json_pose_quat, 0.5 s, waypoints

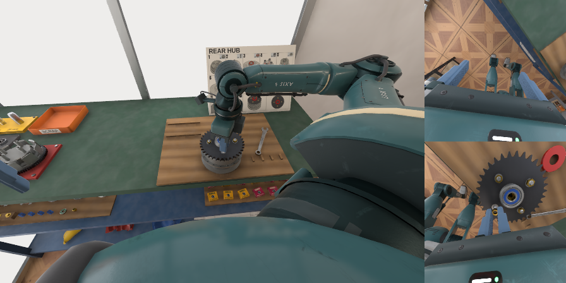R 325 -278 129, 0 0 -100, 50 -86 0, 12. L 377 177 261, 0 0 -100, 0 -100 0, 110. Base. Head -38 47. Camera 92 -49 490, 54 -42 -73, -61 -79 0
{"right": {"position": [0.325, -0.278, 0.129], "rotation": [0.002, -0.965, -0.261, 0.000], "gripper": 0.012}, "left": {"position": [0.377, 0.177, 0.261], "rotation": [0.000, 1.000, 0.001, 0.000], "gripper": 0.110}, "base": [0.000, 0.000, 0.000], "head": [-0.662, 0.814]}

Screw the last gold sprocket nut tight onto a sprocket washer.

{"right": {"position": [0.325, -0.278, 0.120], "rotation": [0.001, -0.965, -0.263, 0.001], "gripper": 0.000}, "head": [-0.659, 0.813]}
